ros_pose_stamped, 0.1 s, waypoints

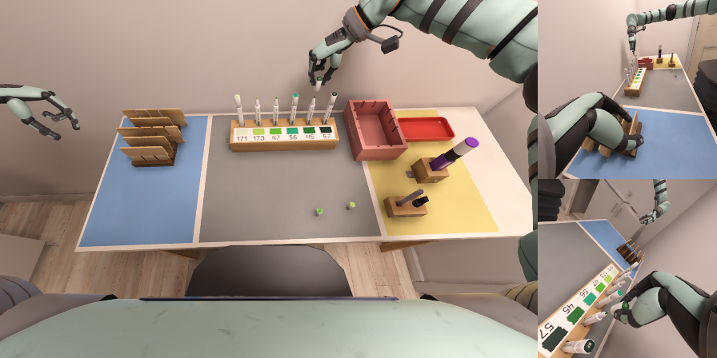R 564 -123 202, 0 0 -100, -2 100 0, 4, tips 13 27 104, 14 49 105, 6 38 53. L 407 438 205, -44 -36 -82, -64 76 1, 15, tips 13 -20 104, 13 -59 105, 6 -36 62. Base. Head 0 57. Camera 123 1 553, 43 0 -90, 0 -100 0
right_pose: {position: {x: 0.5635, y: -0.1226, z: 0.2024}, orientation: {x: 0.009, y: -1.000, z: -0.001, w: 0.002}}
right_gripper: {position: 0.0036}
right_thumb: {thumb_x: 0.0129, thumb_y: 0.0272, thumb_z: 0.1044}
right_index: {index_x: 0.0137, index_y: 0.0491, index_z: 0.1053}
right_middle: {middle_x: 0.0057, middle_y: 0.0377, middle_z: 0.0527}
left_pose: {position: {x: 0.4072, y: 0.4382, z: 0.2055}, orientation: {x: 0.328, y: -0.897, z: 0.099, w: 0.279}}
left_gripper: {position: 0.0153}
left_thumb: {thumb_x: 0.0132, thumb_y: -0.0199, thumb_z: 0.1045}
left_index: {index_x: 0.0130, index_y: -0.0591, index_z: 0.1051}
left_middle: {middle_x: 0.0056, middle_y: -0.0365, middle_z: 0.0618}
base: {forward: 0.0000, left: 0.0000, turn_left: 0.000}
head: {pan: 0.000, tilt: 0.999}

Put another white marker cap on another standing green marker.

right_pose: {position: {x: 0.5618, y: -0.1211, z: 0.1933}, orientation: {x: 0.010, y: -1.000, z: 0.001, w: 0.005}}
right_gripper: {position: 0.0000}
right_thumb: {thumb_x: 0.0134, thumb_y: 0.0373, thumb_z: 0.1010}
right_index: {index_x: 0.0152, index_y: 0.0388, index_z: 0.1015}
right_middle: {middle_x: 0.0057, middle_y: 0.0377, middle_z: 0.0526}
left_pose: {position: {x: 0.4076, y: 0.4385, z: 0.2051}, orientation: {x: 0.327, y: -0.896, z: 0.103, w: 0.281}}
left_gripper: {position: 0.0149}
left_thumb: {thumb_x: 0.0133, thumb_y: -0.0198, thumb_z: 0.1045}
left_index: {index_x: 0.0129, index_y: -0.0593, index_z: 0.1056}
left_middle: {middle_x: 0.0056, middle_y: -0.0365, middle_z: 0.0617}
base: {forward: 0.0005, left: 0.0002, turn_left: 0.000}
